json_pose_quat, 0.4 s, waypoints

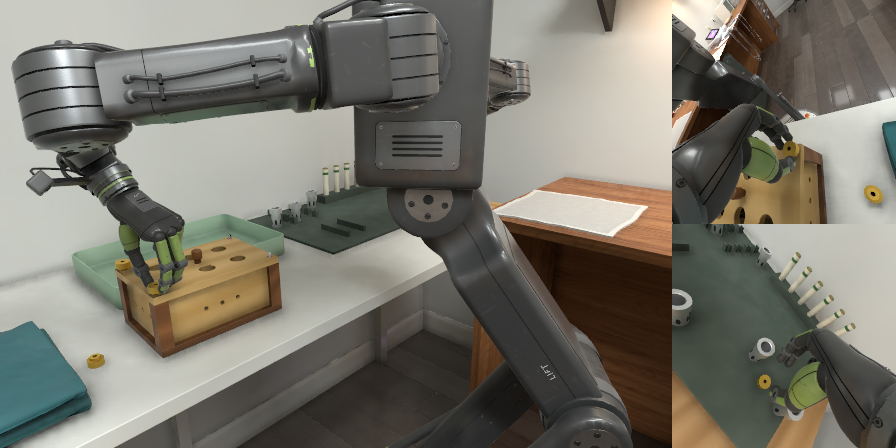R 49 -735 839, 0 0 -100, 98 -20 0, 35, tips 15 22 124, 24 72 125, 6 72 125, -10 40 66, -21 40 59. L 401 166 886, -2 -1 -100, 99 -16 -1, 17, tips 14 -31 124, 23 -65 125, 6 -60 124, -10 -42 56, -22 -41 51. Base. Camera -26 768 1192, 22 -92 -31, -97 -22 -3
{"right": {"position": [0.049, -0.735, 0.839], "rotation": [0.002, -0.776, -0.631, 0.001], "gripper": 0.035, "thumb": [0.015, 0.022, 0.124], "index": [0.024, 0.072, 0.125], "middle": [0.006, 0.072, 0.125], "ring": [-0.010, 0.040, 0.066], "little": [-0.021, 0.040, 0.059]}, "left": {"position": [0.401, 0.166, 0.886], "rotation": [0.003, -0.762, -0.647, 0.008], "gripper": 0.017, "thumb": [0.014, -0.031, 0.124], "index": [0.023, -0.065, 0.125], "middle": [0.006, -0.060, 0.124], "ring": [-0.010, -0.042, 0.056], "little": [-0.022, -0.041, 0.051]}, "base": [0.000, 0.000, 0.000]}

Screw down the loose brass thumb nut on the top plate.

{"right": {"position": [0.050, -0.734, 0.840], "rotation": [0.001, -0.774, -0.633, -0.001]}, "left": {"position": [0.401, 0.169, 0.888], "rotation": [0.003, -0.500, -0.866, 0.006], "gripper": 0.032, "thumb": [0.015, -0.024, 0.124], "index": [0.023, -0.070, 0.125], "middle": [0.006, -0.071, 0.125], "ring": [-0.010, -0.041, 0.060], "little": [-0.022, -0.040, 0.054]}, "base": [0.000, 0.000, 0.001]}
